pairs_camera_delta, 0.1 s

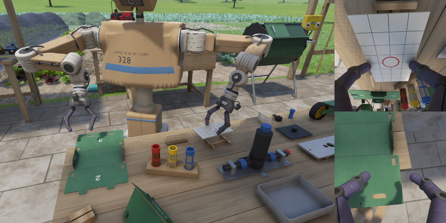R -385 74 884, 7 99 -12, -99 5 -13, 70, tips 0 -44 145, 0 43 145. L 203 72 884, -39 88 26, 41 42 -81, 65, tips 0 40 142, 0 -41 142. Base. Camera 553, 1 -89 -46

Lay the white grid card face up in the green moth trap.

R: position x=+0 y=+0 z=+0 rotation rx=+0.0 ry=+0.0 rz=-0.1 grip=+1 thumb thumb_x=+0 thumb_y=+0 thumb_z=+0 index index_x=+0 index_y=+1 index_z=+0 | L: position x=-42 y=-24 z=-23 rotation rx=+0.0 ry=+0.9 rz=+0.5 grip=-15 thumb thumb_x=+0 thumb_y=-9 thumb_z=-2 index index_x=+0 index_y=+14 index_z=-2 | base forward=+0 left=+0 turn_left=+0.0
